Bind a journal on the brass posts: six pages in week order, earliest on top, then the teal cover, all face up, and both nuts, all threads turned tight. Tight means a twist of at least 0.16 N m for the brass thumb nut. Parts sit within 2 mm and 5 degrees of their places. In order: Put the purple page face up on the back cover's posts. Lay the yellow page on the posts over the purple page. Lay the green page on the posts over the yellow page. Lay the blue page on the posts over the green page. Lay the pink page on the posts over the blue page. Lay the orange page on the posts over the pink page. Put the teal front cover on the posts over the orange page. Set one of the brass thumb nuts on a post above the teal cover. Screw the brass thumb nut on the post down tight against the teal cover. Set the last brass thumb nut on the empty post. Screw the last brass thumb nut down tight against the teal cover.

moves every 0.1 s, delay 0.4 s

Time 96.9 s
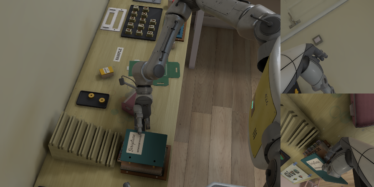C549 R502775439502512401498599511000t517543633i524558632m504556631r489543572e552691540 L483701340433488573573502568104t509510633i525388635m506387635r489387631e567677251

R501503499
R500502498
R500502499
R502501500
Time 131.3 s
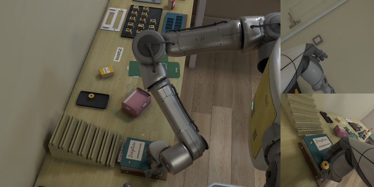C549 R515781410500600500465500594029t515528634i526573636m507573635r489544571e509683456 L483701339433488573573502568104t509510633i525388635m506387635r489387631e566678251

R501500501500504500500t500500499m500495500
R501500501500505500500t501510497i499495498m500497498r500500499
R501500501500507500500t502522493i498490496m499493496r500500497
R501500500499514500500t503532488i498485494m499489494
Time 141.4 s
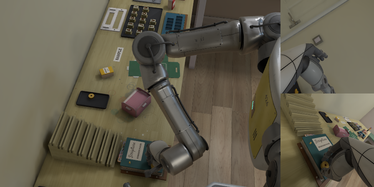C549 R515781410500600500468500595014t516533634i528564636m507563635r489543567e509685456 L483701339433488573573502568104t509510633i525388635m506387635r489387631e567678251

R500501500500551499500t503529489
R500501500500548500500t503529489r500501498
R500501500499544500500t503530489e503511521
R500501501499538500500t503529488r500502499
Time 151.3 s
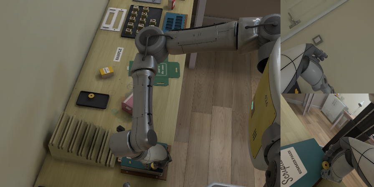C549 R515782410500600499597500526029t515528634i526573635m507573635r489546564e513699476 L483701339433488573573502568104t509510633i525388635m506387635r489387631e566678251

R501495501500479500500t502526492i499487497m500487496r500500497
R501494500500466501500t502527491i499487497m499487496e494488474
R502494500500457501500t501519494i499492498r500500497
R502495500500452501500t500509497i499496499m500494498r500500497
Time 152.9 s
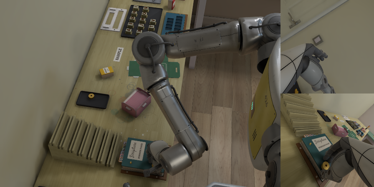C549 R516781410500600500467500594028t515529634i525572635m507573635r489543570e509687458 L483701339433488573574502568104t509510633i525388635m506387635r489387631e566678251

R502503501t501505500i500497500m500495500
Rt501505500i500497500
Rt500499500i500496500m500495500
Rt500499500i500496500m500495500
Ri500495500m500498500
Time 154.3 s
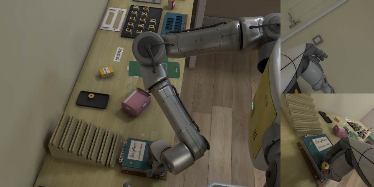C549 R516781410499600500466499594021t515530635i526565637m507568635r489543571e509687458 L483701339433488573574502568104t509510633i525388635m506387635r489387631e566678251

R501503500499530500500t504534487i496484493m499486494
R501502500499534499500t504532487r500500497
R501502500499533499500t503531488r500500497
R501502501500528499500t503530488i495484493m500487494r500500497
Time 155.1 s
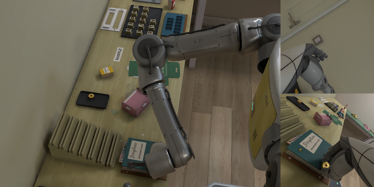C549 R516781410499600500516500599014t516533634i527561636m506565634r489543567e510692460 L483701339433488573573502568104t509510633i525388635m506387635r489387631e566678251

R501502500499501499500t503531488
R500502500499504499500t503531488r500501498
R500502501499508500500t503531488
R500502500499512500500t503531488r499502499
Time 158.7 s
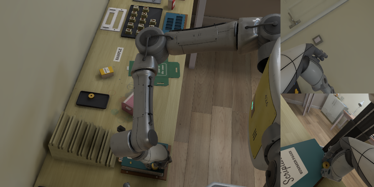C549 R516782410500600500597500526018t515531634i527563635m505568635r488547560e513700477 L483701339433488573573502568104t509510633i525388635m506387635r489387631e566678251

R501499501500498500500t500501500i500502500r500500504
R501497501500490500500t501512498i500495499m500497498r500501500
R502495500500479500500t502523493i500489497m500490496r500500497
R502494500500466501500t503530490i499485497m499486495r500500497
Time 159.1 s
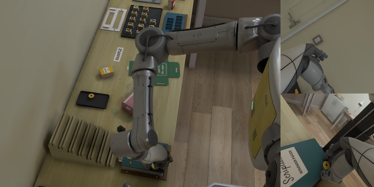C549 R515782410500600500597500526033t515526633i525576635m506574635r489543569e513700477 L483701339433488573573502568104t509510633i525388635m506387635r489387631e567678251

R502495500500456501500t502522492r500500497e494487471
R502496500500452500500t500510497i500496499m500494498r500500497
R502496501501451500500t499502500i500502501m501498500r500500497
R502498502500450501500t498497501i500504501m501501500r500500497
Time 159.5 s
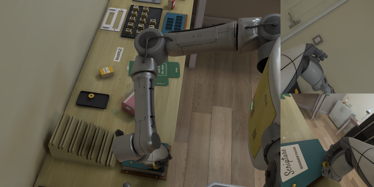C549 R515780410500600500589500546015t517538631i525569633m507570633r489544569e512699474 L483701339433488573573502568104t509510633i525388635m506387635r489387631e567678251

R502501501500452501500t498493502i500504502m500502501r500501497e496480480
R502503500500460501500t497485504i501506502m500506502r500500506e496474478
R502503500501467500500t497484504r500499506
R502505500500473500500t497481504r500499506
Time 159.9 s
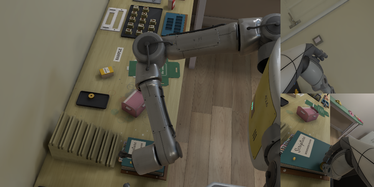C549 R516779410500600500538500592005t518545630i525566633m506566633r489544565e511694464 L483701339433488573573502568104t509510633i525388635m506387635r489387631e567678251

R503507500500477500500t496480504r500500502
R504507500500486499500t496477504
R504507500500495499500t495475504
Rt495472505
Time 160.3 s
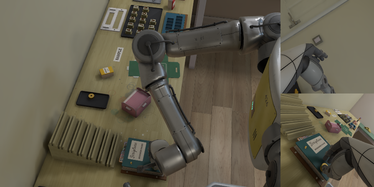C549 R515779410499600500482500598015t517541631i525572635m506572635r489543570e509685457 L483701339433488573574502568104t509510633i525388635m506387635r489387631e566678251

Rt495470505
R505507499500500499500t496480505i500498500m500499500
R506512499t498491504i500495500m500496500
R507516499500500498500t499493503i500495500
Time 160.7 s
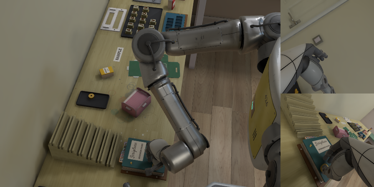C549 R515779410499600500466500594016t517540631i525572635m507572635r489543571e509683456 L483701339433488573574502568104t509510633i525388635m506387635r489387631e566678251

R506517501t498492503i500495500m500496500
Rt498491504i500495500m500496500
Rt498489505i500495500m501500500
Ri500494500
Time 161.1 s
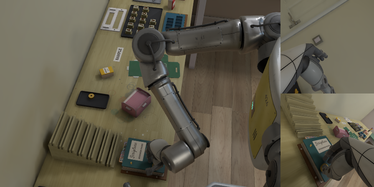C549 R515779409499600499465500594011t518542631i526569636m506570635r489543571e509683456 L483701339433488573573502568104t509510633i525388635m506387635r489387631e566678251

Ri500499500m500501500
Rt498490505
hold
hold
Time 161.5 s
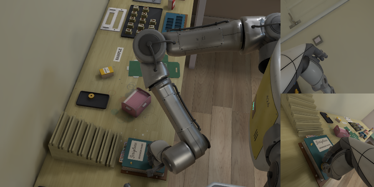C549 R516780409499600499465501594005t518545629i526564636m507569635r489543571e509683456 L483701339433488573573502568104t509510633i525388635m506387635r489387631e566678251

R504512504t496481505i500508499m500502500
R503509504t495475506i500512499m500506500
R504506504t495471506
R505503502t495470505i500504500m500503500
R506502501t494469504
R505501499t495470503
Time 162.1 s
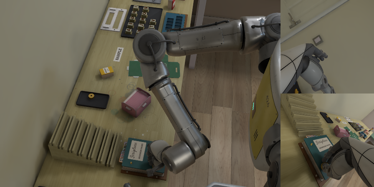C549 R516780409499600499465501594007t518545630i526566636m507570635r489543571e509683456 L483701339433488573573502568104t509510633i525388635m506387635r489387631e566678251

Rt500502500i500499500
Rt502513499
Rt503515499
hold
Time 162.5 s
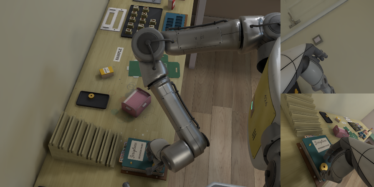C549 R516780410501600499465501594040t513519635i526575635m507575635r489543571e509683457 L483701340433488573574502568104t509510633i525388635m506387635r489387631e566678251

Rt501504500
R501500500
R501502500
R502503500
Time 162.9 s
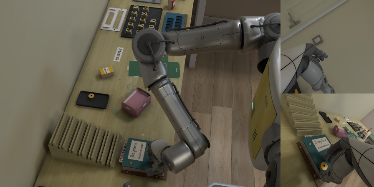C549 R516779410501600500465500594035t514523634i526574635m507575635r489543571e509682456 L483701339433488573573502568104t509510633i525388635m506387635r489387631e567678251

R502504500
hold
hold
hold
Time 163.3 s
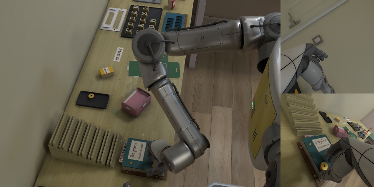C549 R516780410501600500466500594031t515527634i526574635m507575635r489543571e509683456 L483701339433488573573502568104t509510633i525388635m506387635r489387631e566678251

R501501500501500501500t501503500i500497500m500496500
R501502500t501505500i500496500m500495500
Ri500496500m500495500
Rt501504500i500496500m500495500
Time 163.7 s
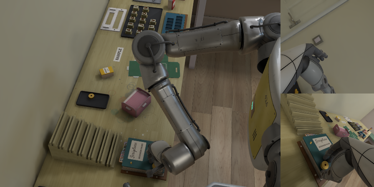C549 R517781409501600500466501594031t515527634i526574635m507575635r489543571e509684456 L483701339433488573573502568104t509510633i525388635m506387635r489387631e566678251

Rt501504500i500496500m500495500
Rt501504500i500495500m500495500
Rt500499500i500495500m500499500
Rt501506498i499498499m500497498
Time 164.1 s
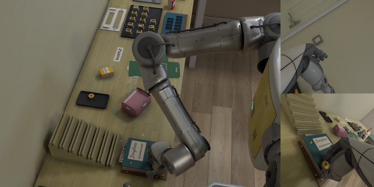C549 R517781409500600501466499594022t515532634i526571635m507570635r489543571e509684454 L483701339433488573573502568104t509510633i525388635m506387635r489387631e566678251

Rt502518494i498493497m500491496r500501498
Rt503529489i497487495m499487494r500500497
Rt503530488i498485495m499486494r500500497
Rt502522492i498489497m499490496r500500497
R501500501499502500500t502520493i498490497m500491496r500500497
R501500501499511500500t501520493i498491497r500500497
R501500501500522500500t502523491i498489496m500490495r500501497
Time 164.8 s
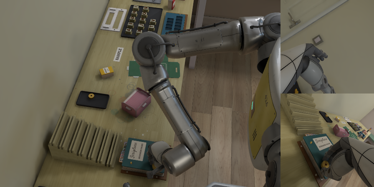C549 R517782409500600501466499594016t516535634i525567635m507566635r489544569e509684454 L483701339433488573573502568104t509510633i525388635m506387635r489387631e566678251

R500500501500530500500t502526490i498488496m500488495r500501497
R501500501500534500500t503529488i497486495m499487494r500501497
R501500501500533500500t503529488r500501497
R501500501500527500500t503529488
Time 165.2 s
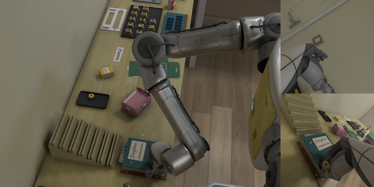C549 R516782409500600500472500596015t516535634i526567635m506565635r489544565e509685455 L483701339433488573573502568104t509510633i525388635m506387635r489387631e566678251

R501499501500516500500t501522492r500501499
Rt501525490i498485495m500489495r500501499
Rt501526489
Rt501527489i498486495
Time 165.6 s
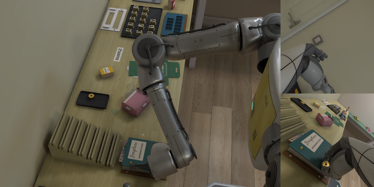C549 R516782409500600501517499599009t517539633i525566635m506563634r489545562e510689457 L483701339433488573573502568104t509510633i525388635m506387635r489387631e566678251

R501500501500502500500t501527489
R500500501500511500500t501527489
R500500501499521500500t501528488
R500500501499528500500t501528488
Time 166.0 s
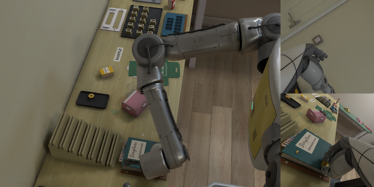C549 R516782409500600501531499595011t516538633i526566635m506563634r489546560e510690458 L483701339433488573573502568104t509510633i525388635m506387635r489387631e566678251

R500500502500531500500t501528488
R500500502500530500500t501529488
R500500502500526500500t501529488e501503511
R501500502500516500500t501529488
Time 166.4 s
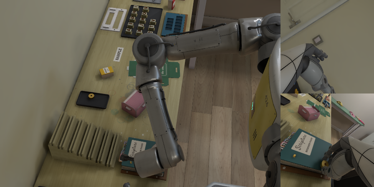C549 R516781409500600500549500587013t516536634i527567635m506564634r489546560e510692460 L483701339433488573573502568104t509510633i525388635m506387635r489387631e566678251

Rt501529488
Rt501529488
Rt501529488
R501500502500502500500t501529488
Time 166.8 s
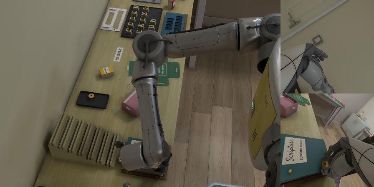C549 R516781409500600500578500562014t516536634i527567635m506564634r489546560e511694466 L483701339433488573573502568104t509510633i525388635m506387635r489387631e566678251

R501500502500506500500t501529488
R501500502500511500500t501529488
R501500502500516501500t501529488i496484494
R501500502500520501500t501529488
R501500503500521500500t501529488
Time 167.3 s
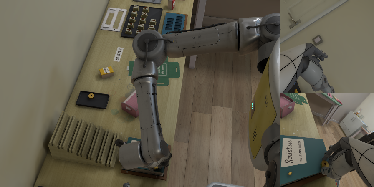C549 R516781409500600500580500560013t516536634i527567635m506564634r489546560e511694467 L483701339433488573573502568104t509510633i525388635m506387635r489387631e566678251

R501500503500519500500t501529488
R501500502500512500500t501529488
R501500502t501530488
Rt501530488
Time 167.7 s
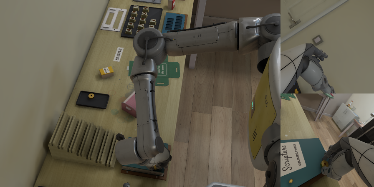C549 R516781409499600500590500543013t516536634i527567635m506563634r489546560e511695471 L483701339433488573574502568104t509510633i525388635m506387635r489387631e566678251

Rt501530488
R501500502500501500500t501523492i497488496m500491496
Rt500508498i499496499m500497499
Rt500499500i500501500m500501500
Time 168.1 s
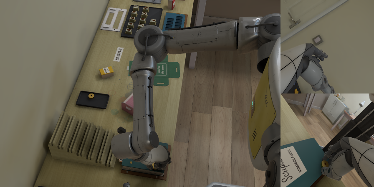C549 R516781409500600500596500527014t516535634i527566635m506564634r489546560e512696474 L483701339433488573574502568104t509510633i525388635m506387635r489387631e567678251

hold
Ri500501500
Rt500500499i500501500m500501500
R501500501t500498500i500503500m500503500
Rt499494500i499508500m500508500r500499503
Rt499493500i499509500m501510500r500499506
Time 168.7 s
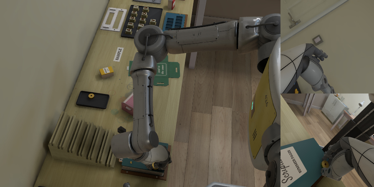C549 R516781409500600500597500526018t516533634i527568635m506565635r489546560e512696475 L483701339433488573574502568104t509510633i525388635m506387635r489387631e566678251

Rt499493500i498508500r500499507
Rt499495500i499502500m500502501r500499506
Rt500499500i499499500m500500501r500498506
R501498501500499500500t500504500i500499500
R501496501500490500500t501516497i499494499m500495498r500499500
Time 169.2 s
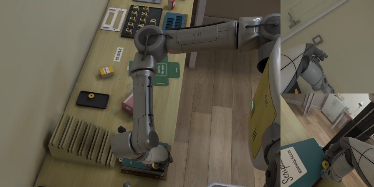C549 R516782410500600501597500526031t515528634i527576635m507574635r489545564e512696475 L483701339433488573574502568104t509510633i525388635m506387635r489387631e566678251

R501495500500479500500t502526493i499489498m500490496r500500497e496492482
R502495499500466500500t502526491i499487497m500488495e495490473
R503495500500456500500t498490502i501503501m500504502r500500502e496491471
R503496501500452500500t497482504m500507503e497491473
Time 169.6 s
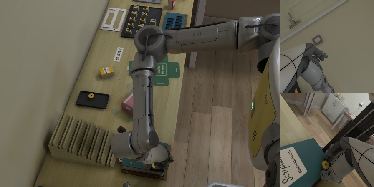C549 R516781410500600501596500528032t515527634i526576635m507575635r489543571e512696475 L483701339433488573574502568104t509510633i525388635m506387635r489387631e567678251

R502496501500451500500t496480504i501508502m500508503e497488475
R501499501500450500500t499493501i500503501m500502501
R501501501501452501500t500501500i499500500
R502503501501460501500i500499500
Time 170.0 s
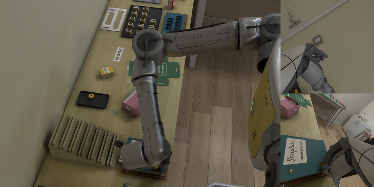C549 R516779409500600500568500573016t517538632i525570634m507570634r489543569e510692466 L483701339433488573573502568104t509510633i525388635m506387635r489387631e567677251

R502503501500468500500
R502503501500473500500
R502503501500476501500
R502502500500486501500
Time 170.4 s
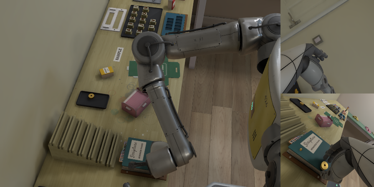C549 R516779409500600500505500600032t515526634i525575636m507574636r489543571e510688458 L483701339433488573573502568104t509510633i525388635m506387635r489387631e566678251

R501500500500495500500
hold
R501499501
Rt500502500i500497500m500498500
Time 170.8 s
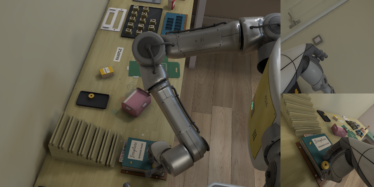C549 R517781409500600501467499594031t515527634i526574636m507574636r489543571e509685455 L483701339433488573574502568104t509510633i525388635m506387635r489387631e566678251

R501500502499501500500t501505500i500494500m500494500
R501501502i500494500
R501501502t501504500i500494500m500494500
Rt501504500i500494500m500494500
Rt500499500i500493500m500494500
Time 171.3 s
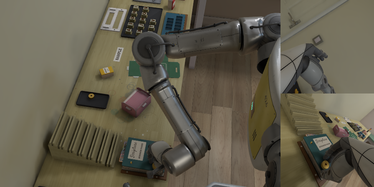C549 R517781409500600501465499594030t515528634i526574636m507574636r489543571e509685455 L483701339433488573573502568104t509510633i525388635m506387635r489387631e566678251

Ri500493499m500499499
Rt501512497i499494498m500494497r500500499
Rt503525492i497490496m499490495r500500497
Rt504534487i497486494m499485493
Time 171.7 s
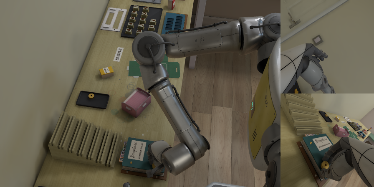C549 R516781410500600500466500594020t515532634i526567636m507567636r489543571e509685456 L483701339433488573574502568104t509510633i525388635m506387635r489387631e566678251

Rt504532487i497485494r500500497
Rt503531488i497484494r500500497
Rt503531488r500500497
R501500501499501500500t503531488r500500497
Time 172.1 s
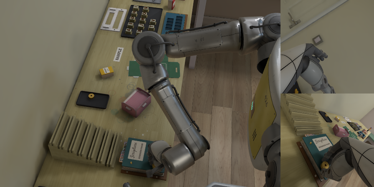C549 R516781410500600500466500594017t516532634i526565636m507565635r489543570e509685456 L483701339433488573574502568104t509510633i525388635m506387635r489387631e566678251

R501500501499510500500t503531488r500501497
R501500501500521500500t503531487r500501497
R501500501500530500500t503531487r500501497
R501500500500534500500t503531487r500501498
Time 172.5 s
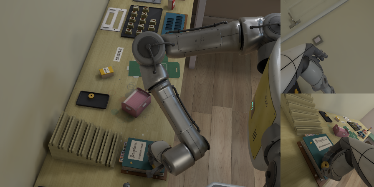C549 R516781410500600500466500594015t516533634i526564636m506565635r489543566e509685456 L483701339433488573573502568104t509510633i525388635m506387635r489387631e566678251

R501500500500533500500t503530488m499485493
R502500501499528500500t503530488m499484493r500502499
R502500501499517500500t503530488i496487494
Rt503530488
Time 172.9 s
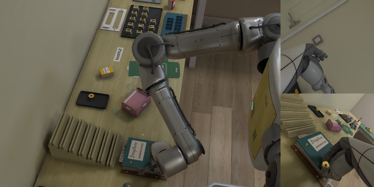C549 R516781410499600500492500600014t516534634i526563635m506565635r489544562e510688457 L483701339433488573573502568104t509510633i525388635m506387635r489387631e566678251

Rt503530488i497487495
Rt503530488i497487495
R502500500500502500500t502530488
R502500501500511500500t502530488
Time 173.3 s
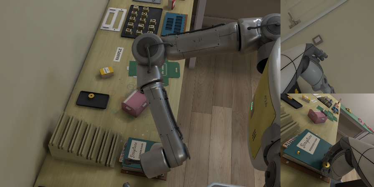C549 R516782410499600500530500595014t516534634i526562635m506566635r489546561e510691460 L483701339433488573573502568104t509510633i525388635m506387635r489387631e566678251

R502500501500521500500t502530488
R502500501499528500500t502530488
R502500501499531500500t502530488
R503500500499530499500t502530488e502506513
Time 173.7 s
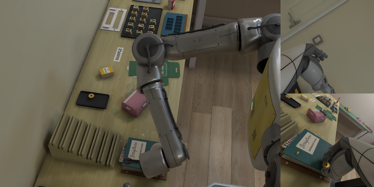C549 R516782410499600500531500595014t516534634i527563635m506566635r489547560e510691460 L483701339433488573573502568104t509510633i525388635m506387635r489387631e567678251

R503501499500526499500t502530488i497490496m500480491
R503501498500516500500t502530488i498492497
R504501498499507500500t502529488m499481492
Rt502529488
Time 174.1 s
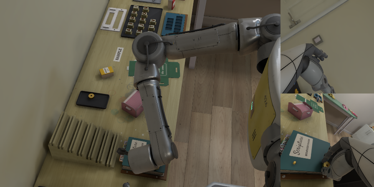C549 R516781410499600500558500581012t516535634i526560634m506567636r489547560e511694465 L483701339433488573574502568104t509510633i525388635m506387635r489387631e566678251

Rt502529488
Rt501523492i498495498m499484494
Rt500508498i499499499m500494498
Rt500499500i500501500m501500500
